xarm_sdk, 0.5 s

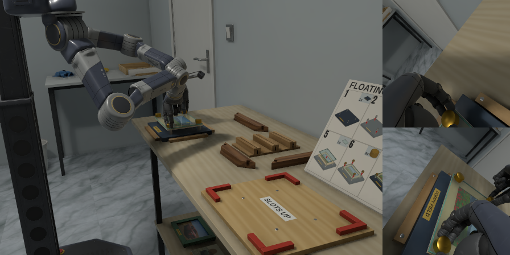R 429 -96 61, 0 -1 -100, 10 100 -1, 17, tips 13 31 124, 24 64 125, 6 63 125, -9 40 63, -21 39 56. L 552 86 63, 0 0 -100, -39 -92 0, 18, tips 16 -30 124, 23 -62 125, 6 -64 125, -10 -40 62, -21 -39 57. Base. Camera 46 -1469 463, 31 91 -28, 94 -34 -5
right.set_servo_cartesian([429.5, -96.5, 61.1, -179.5, -0.2, 174.3])
right.set_gripper_position(150)
right.move_thumb(13.2, 31.4, 123.7)
right.move_index(23.7, 63.8, 125.3)
right.move_middle(5.8, 63.0, 124.8)
right.move_ring(-9.5, 40.1, 62.8)
right.move_little(-20.8, 39.3, 56.5)
left.set_servo_cartesian([552.4, 86.0, 63.0, -179.8, 0.0, -23.1])
left.set_gripper_position(158)
left.move_thumb(15.6, -30.0, 123.6)
left.move_index(23.4, -62.2, 124.8)
left.move_middle(6.3, -63.5, 124.7)
left.move_ring(-9.8, -40.0, 62.1)
left.move_little(-20.6, -38.8, 56.6)
base.move(0.0, 0.0, 0.0)

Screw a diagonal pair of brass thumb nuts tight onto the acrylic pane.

right.set_servo_cartesian([428.6, -95.0, 61.3, -179.9, 0.0, 113.0])
right.set_gripper_position(19)
right.move_thumb(17.6, 52.7, 116.0)
right.move_index(22.0, 52.5, 121.3)
right.move_middle(5.9, 53.9, 120.8)
right.move_ring(-9.9, 40.6, 57.6)
right.move_little(-20.8, 40.0, 53.1)
left.set_servo_cartesian([550.4, 86.6, 63.6, -180.0, 0.1, -84.2])
left.set_gripper_position(26)
left.move_thumb(17.0, -51.2, 116.8)
left.move_index(22.3, -51.4, 121.9)
left.move_middle(5.8, -53.2, 120.7)
left.move_ring(-9.8, -40.6, 58.2)
left.move_little(-20.9, -40.0, 52.4)
